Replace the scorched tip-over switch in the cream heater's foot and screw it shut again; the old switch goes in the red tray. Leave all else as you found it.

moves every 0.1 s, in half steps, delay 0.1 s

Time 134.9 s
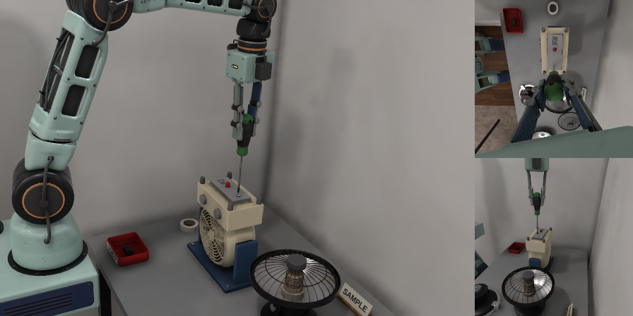C524 R510608540499600500563500577031e442534486

R502500500500476500500
hold
hold
R500502498
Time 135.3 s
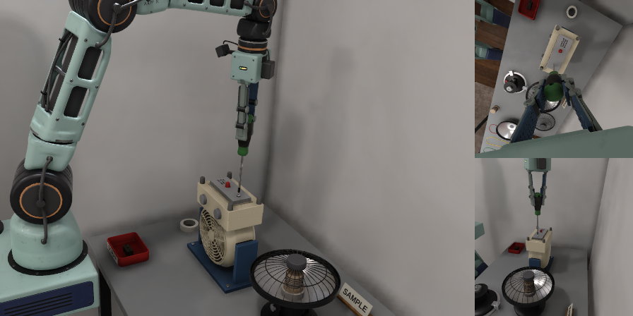C524 R510608540499600500537500593031e443534485

R500508498
R500514500
R500516500500506500500
R498510500500532500500
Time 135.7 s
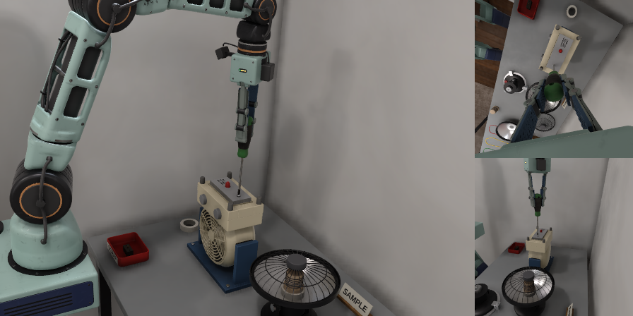C524 R510610540499600500538500593031e443534485

R498508498500562500500
R498508498500576502500
R498508500500580502500
R496508499498578502500
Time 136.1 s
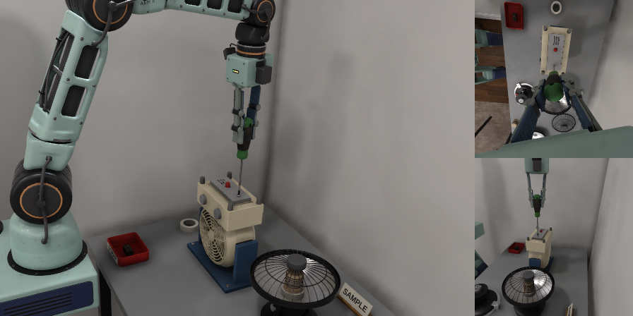C524 R510611540500600501570499571031e442533485

R496508499500578502500
R496508499500578502500
R496508501500578502500
R496508501498580502500
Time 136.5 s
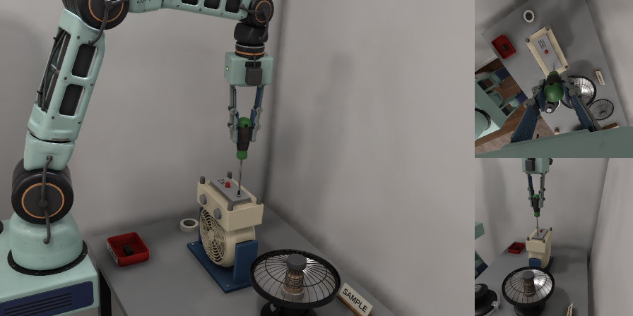C524 R510611540500600502598499520031e440533485

R496508501500580502500
R496508501500580502500
R496508501500580502500
R497508503500578502500
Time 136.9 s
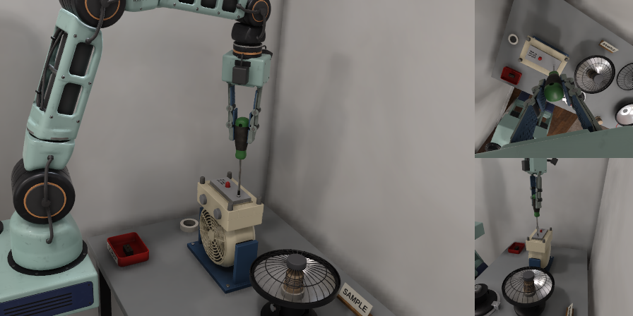C524 R509611540501600501592499461031e438533486

R497508503499580504500
R497508503499578504500
R497508503502580502500
R497508503502580502500
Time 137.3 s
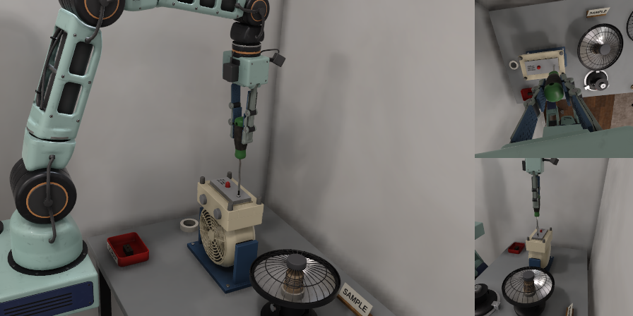C524 R509611540502600500555499416031e438533487

R499508504502580502500
R499508504500580502500
R499508504500578502500
R501508504502578502500
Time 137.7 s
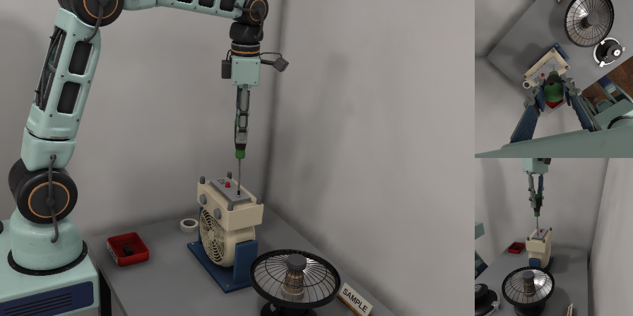C524 R508611541502600500498500400031e437533488

R501508504502578502500
R501508504502560502500
R500500500500476500500
hold
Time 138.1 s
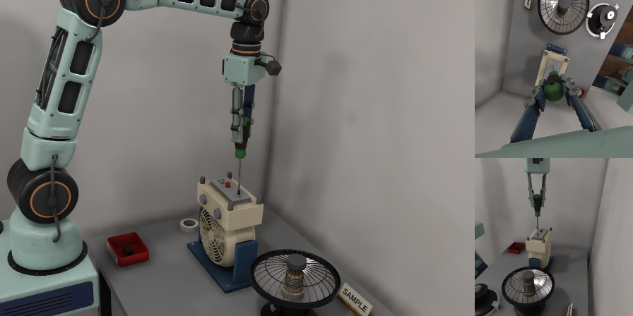C524 R509611542502600499450500414031e438533489

hold
hold
hold
R502476502
R501452513500502500500
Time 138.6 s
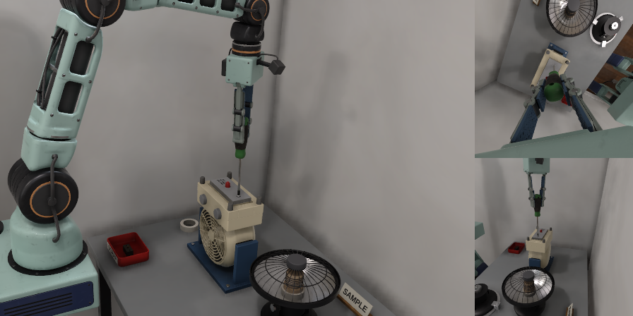C524 R509611541502600499467500406031e438533489

R501446549500514500500
R507464592500526500500
R509482617500530502500
R510496621502534502500
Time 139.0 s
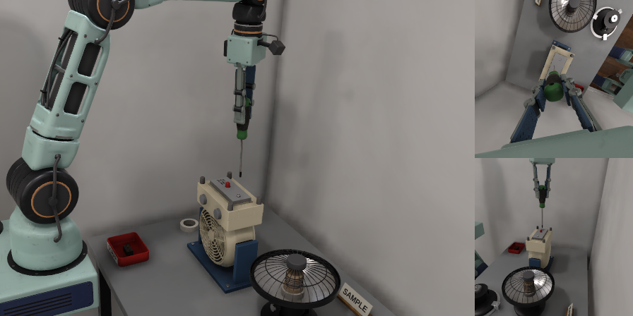C524 R509601552502600499458500409031e442536495

R511520619505538503500
R512550603509536506500
R515584573510534510500
R517608543512530511500
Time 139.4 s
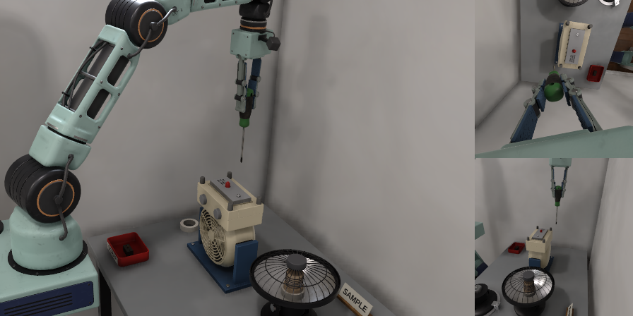C524 R511603575499600500438500422031e454547512

R517622524516526512500
R515622516516524510500
R513622513514524509500
R514626511514522509500
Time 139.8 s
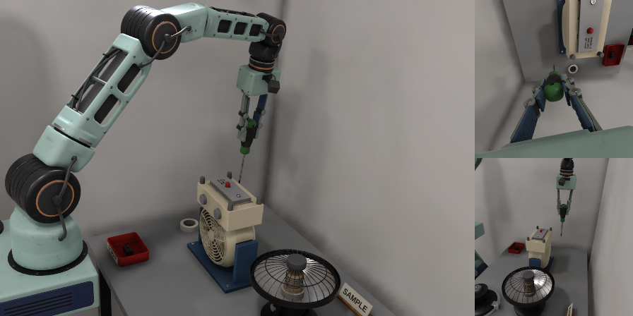C524 R515630585491599512421500439031e460552514

R512616509513520507500
R511610506511518506500
R507592504507510504500
R504576499
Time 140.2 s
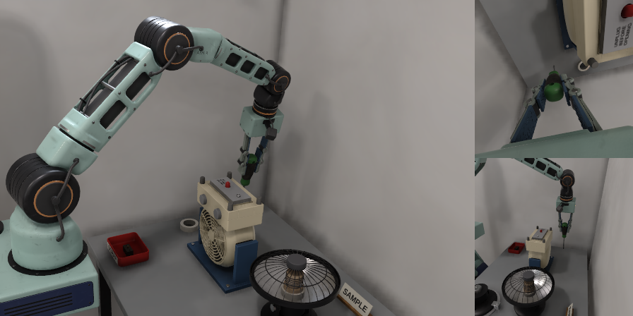C524 R518656587487596523413500451031e467558515

R500552500
R498532500500500500509
R498514500
R501504496
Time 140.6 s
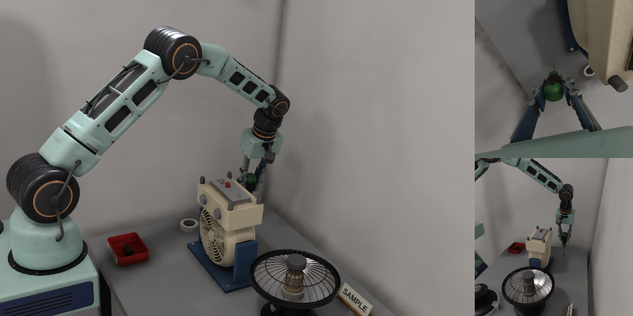C524 R518669587487596524412500453031e470562517

R512508484
R525518469497500503500
R532528458495500505500
R535534452495500505500
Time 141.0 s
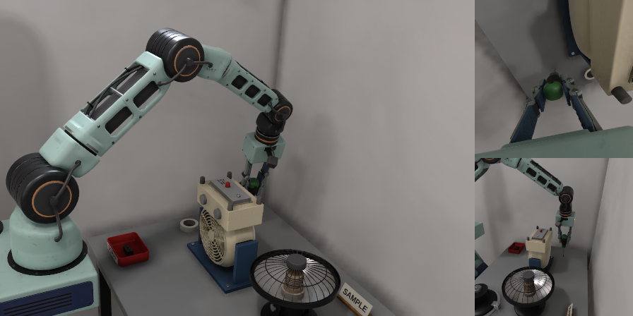C524 R521671584486596524412499453032e472563516

R533540452497500505500
R528544455497500503500
R524548458e528522484
R519552461498500500500
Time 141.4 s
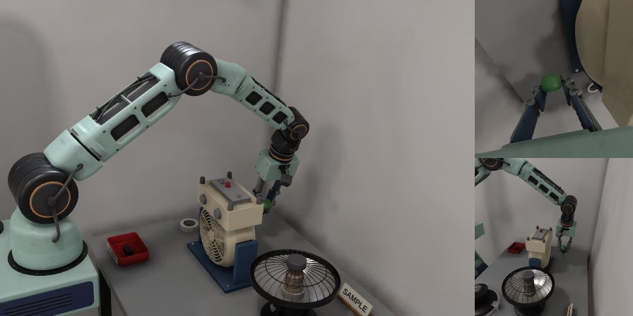C524 R528680574482596521412494453032e479569514

R514556464
R511558470
R508558475
R506556481
